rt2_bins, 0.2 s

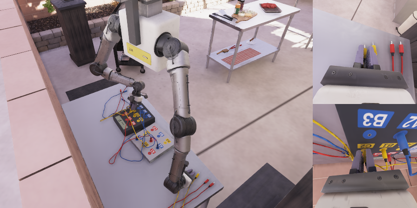R 122 -88 78, 52 5 -85, -9 100 0, 11. L 202 535 22, -89 6 -45, 6 100 0, 11. Base. Camera 768 846 1163, -50 -53 -68, -71 70 -2

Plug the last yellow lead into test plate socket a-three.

0 127 128 124 128 128 128 254 128 128 128 128 128 128 255 128 128 128
